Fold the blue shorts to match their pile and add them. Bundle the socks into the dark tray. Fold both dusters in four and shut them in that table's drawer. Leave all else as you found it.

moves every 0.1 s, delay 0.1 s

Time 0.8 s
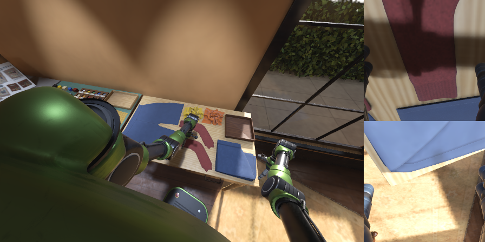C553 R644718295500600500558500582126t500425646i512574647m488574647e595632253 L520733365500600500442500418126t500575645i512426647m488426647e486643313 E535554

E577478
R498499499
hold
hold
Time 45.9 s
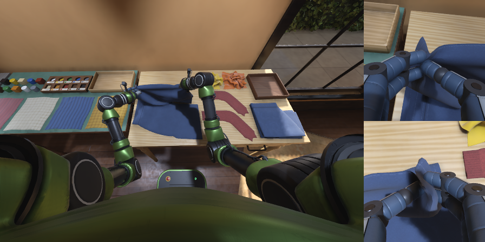C562 R508648394499582557600500501000t500493641i512507644m488508644e545643288 L423650389499550587600500501000t500504641i512494644m488493645e437651265 E500562

hold
hold
hold
hold
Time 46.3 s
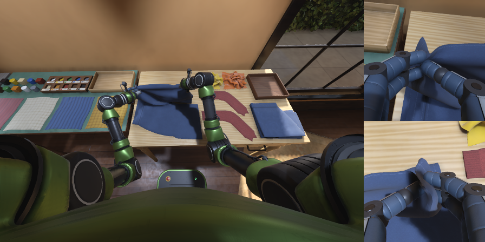C562 R508648394499582557600500501000t500493641i512507644m488508644e545643288 L423650389499550587600500501000t500504641i512494644m488493645e437651265 E500562

hold
hold
R502490498503500500500 L502498499
R502480498506500500500 L504497499
R503467496509500500500 L507495498
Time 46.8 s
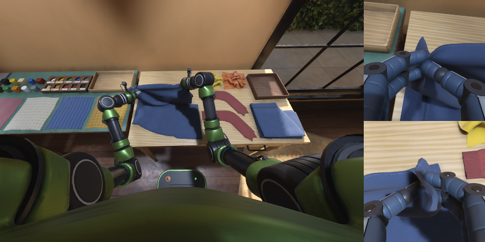C562 R508647394499581559600500501000t500493641i512507644m488508644e545643288 L423650389499550587600500501000t500504641i512494644m488493645e437651265 E500562

R503458495512500500500 L510494498
R504455492514500500500 L511494498
R504457491515500500500 L511495498
R503462489515500500500t500521488 L509496497
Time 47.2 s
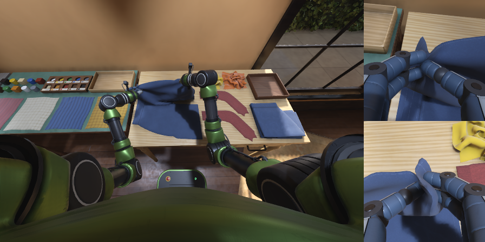C562 R509633393499572569600500501000t500493641i512507644m488508644e545644287 L426648389499550587600500501000t500504641i512494644m488493645e438651265 E500562

R503468488515500500500 L508497497
R502476487515500500500 L507498497
R502484486514500500500 L505498496
R502492484511500500500m500481491 L504499494
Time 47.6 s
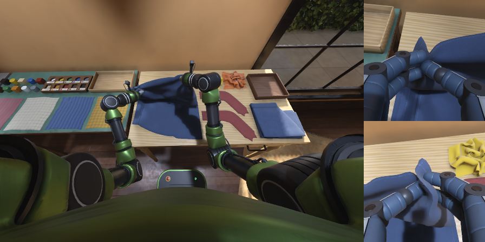C562 R509623389499559581600500502000t500493641i512507644m488508644e545646282 L429647388499550587600500501000t500504641i512494644m488493645e439651264 E500562

R502498480507500500500 L502500491
R501502475504500500500 L502501487501500501500
R501505469503500501500i500481491m500481490 L502502483
R501508464503500500500 L502504479502500500500
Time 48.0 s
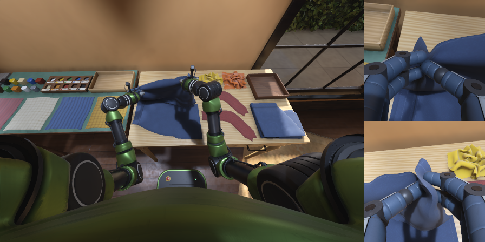C562 R510622382499552586600500502000t500493641i512507644m488508644e547649274 L429648385499550587600500501000t500504641i512494644m488493645e440652261 E500562

R501510461 L502505477
R501511459502500500500 L502506475
R501512458502500500500t500522487 L501507474501500500500
R501513460503500500500m500481490 L501507475
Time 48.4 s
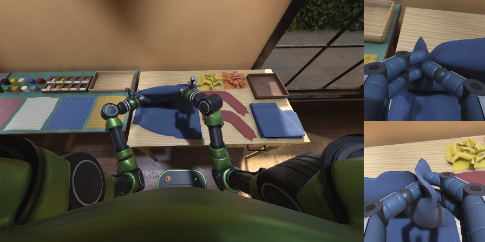C561 R510625370499549587600500501000t500493641i512507644m488508644e551652260 L430650378499548588600500501000t500504641i512494644m488493645e442653254 E500562

R501514462 L501507477502500500500
R501515465 L501508479
R501516468 L501509481
R501518470 L500510482
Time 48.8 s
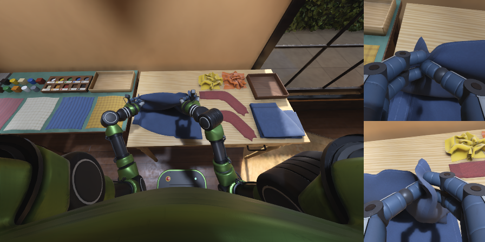C561 R510630357499547588600500501000t500493641i512507644m488508644e556653245 L430652370499547588600500501000t500504641i512494644m488493645e445653246 E500562

R501520471499500500500 L500511483
R500522472 L501512483
R500524473 L501512484
R500526473499500500500 L500513484
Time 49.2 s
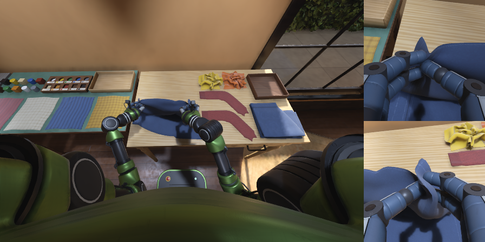C561 R510638348499548588600500501000t500493641i512507644m488508644e563651233 L430656364499547588600500501000t500504641i512494644m488493645e448653240 E500562

R501528474 L500514485
R501528475499500500500 L500515485
R500529476499500500500 L501514486
R500528477498500501500 L500514487499499500500
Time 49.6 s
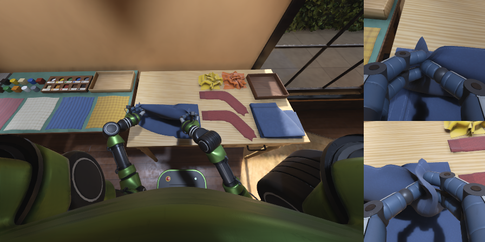C561 R510647339499549587600500501000t500493641i512507644m488508644e571648223 L430661360499547588600500501000t500504641i512494644m488493645e451652235 E500562

R500529478497500500500 L500514487
R501529479496500500500 L500514488
R501529481496500500500 L501514489498500500500
R500531482495500500500 L500513490
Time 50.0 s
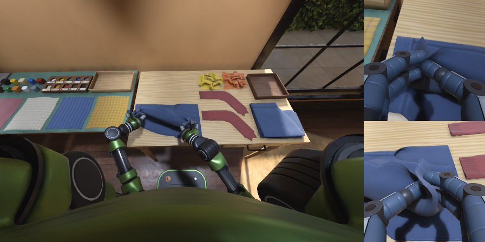C561 R510657332499552585600500501000t500493641i512507644m488508644e578645217 L430667356499547588600500502000t500504640i512494644m488493645e453651231 E500562

R500531483495500500500 L500513490498500500500
R500527486496500500500 L500512492498500500500
R500520489497500500500 L500509494
R500512494 L500506496
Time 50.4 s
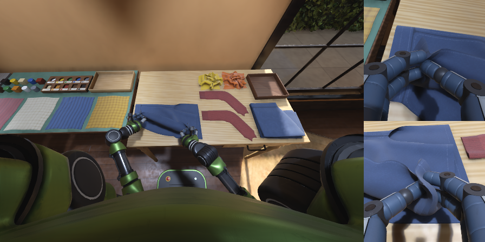C561 R510668327499556583600500501000t500493641i512507644m488508644e582642215 L430671353499550587600500502000t500504640i512494644m488493645e455651229 E500562

R500505497
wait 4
L500499500
R500500500
hold
L500500500
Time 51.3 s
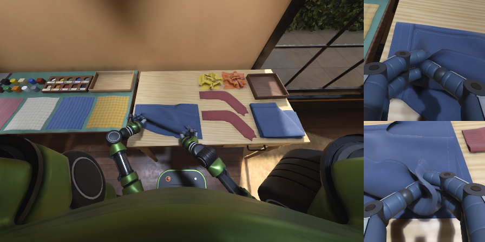C561 R510670326499557582600500501000t500493641i512507644m488508644e583642214 L430672352499550587600500502000t500504640i512494644m488493645e455650228 E500562

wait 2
R500494503 L500497502
R500488507501500500500 L500494505
R500480514502500500500 L499489509501500500500
R499475518503500500500 L499487513
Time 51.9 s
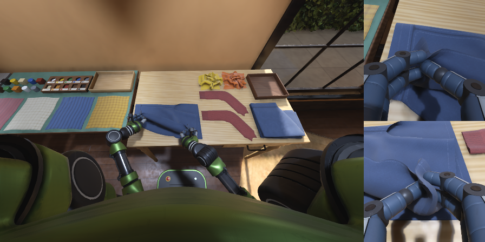C561 R510668327499557582600500501000t500493641i512507644m488508644e582642215 L430671353499550587600500502000t500504640i512494644m488493645e455651229 E500562

R500472521503500500500 L499485515
R500471523504500500500 L500485516501500500500
R500471524504500500500 L500485516
R500473524504500500500 L500486516501500500500
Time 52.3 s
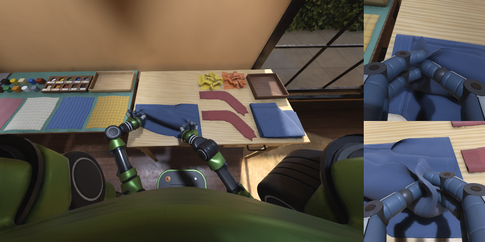C561 R510660334499554584600500501000t500493641i512507644m488508644e576645217 L430667358499549587600500502000t500504640i512494644m488493645e452651233 E500562

R500474525504500500500 L500486516
R500475525503500500500 L500487516502500500500
R500477526503500500500 L500487517
R500479526503500500500 L500488517
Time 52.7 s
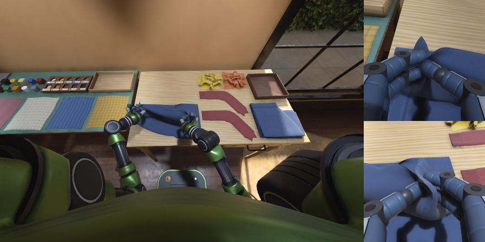C561 R510651343499550586600500501000t500493641i512507644m488508644e569649224 L430662363499548588600500502000t500504640i512494644m488493645e449652238 E500562

R500481527504500500500 L499488518502500500500
R500482528504500500500 L500489518
R500483528504500500500 L500490518503500500500
R500484529504500500500 L500491518503500500500
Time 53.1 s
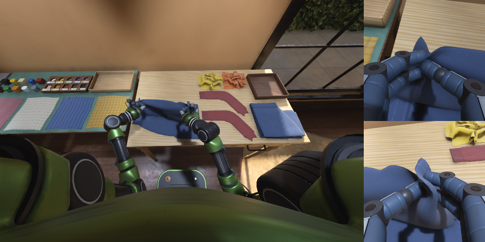C561 R510644352499547588600500501000t500493641i512507644m488508644e563651232 L430658370499547589600500502000t500504640i512494644m488493645e446653243 E500562

R500484529 L500490518504500500500
R501485530503500500500 L500490519
R501485531503500500500 L500491520503500500500
R501486532504500500500 L500492520503500501500
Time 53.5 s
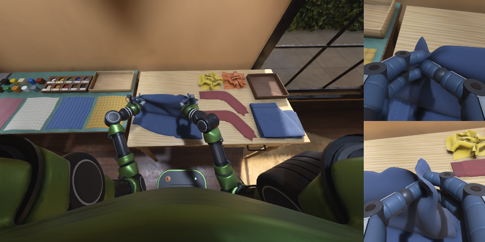C561 R510639363499544590600500501000t500493641i512507644m488508644e558653241 L430655376499543590600500502000t500504640i512494644m488493645e444653248 E500562

R500487532504500500500 L500491520504500501500
R500488533504500500500 L500492520504500500500
R501488533504500500500 L500492521504500500500
R501489534504500500500 L500493521504500500500
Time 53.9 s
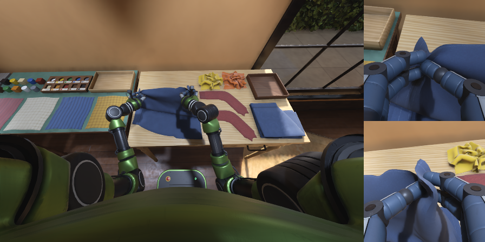C561 R510634374499540592600500501000t500493641i512507644m488508644e554653252 L430653384499540592600500502000t500504640i512494644m488493645e442653254 E500562

R501491535 L500493522504500500500
R501492535503500500500 L500494521503500500500
R500494530503500500500 L500495518503500500500
R501496523 L500496514
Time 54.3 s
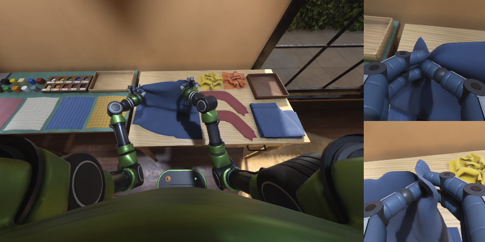C561 R510631387499536593600500501000t500493641i512507644m488508644e551652262 L430651392499536593600500501000t500504640i512494644m488493645e440652260 E500562

R501497513 L501497508
L501498503501500500500
R500498500501500501500
hold
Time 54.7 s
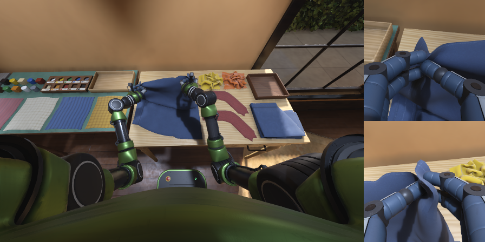C562 R510630393499535594600499501000t500494641i512507644m488508644e549651267 L430650395499535594600500501000t500504640i512494644m488493645e439651263 E500562

hold
hold
hold
R501499500
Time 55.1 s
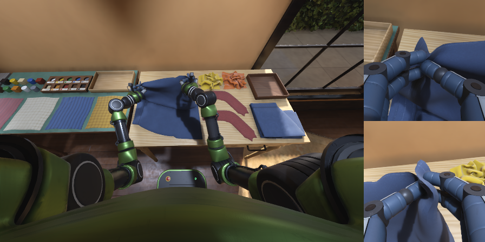C562 R510630393499534594600500501000t500494641i512507644m488508644e549651267 L430650395499534594600500501000t500504640i512494644m488493645e439651263 E500562

R501497504502500500500 L500499502502500500500
R501495510504500500500 L500499506504500500500
R501492517507500500500 L500499512507500500500
R500490524509500500500 L500500517509500501500
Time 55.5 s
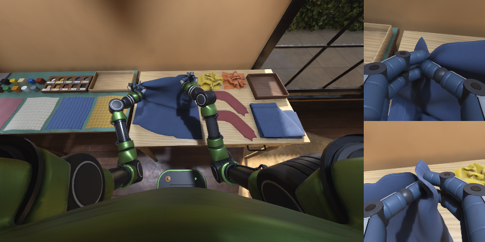C561 R510629395499531595600500501000t500494641i512507644m488508644e549651268 L430650397499532595600500501000t500504640i512494644m488493645e439651264 E500562

R500488528510500500500 L500500520510500500500
R501488529511500500500 L500500520511500500500
R501488529511500500500 L500500520511500500500
R501488528511500500500 L500500519511500500500
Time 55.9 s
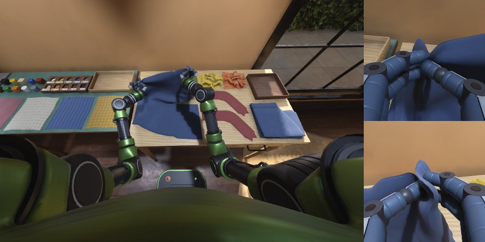C562 R509625405499520598600500501000t500494641i512507644m488508644e548649273 L430650404499520598600500501000t500504640i512494644m488493645e438651267 E500562

R501489524510500500500 L500500516509500500500
R501491518507500500500 L500499512507499500500
R501494510 L500499507505499501500
R501496504502500500500
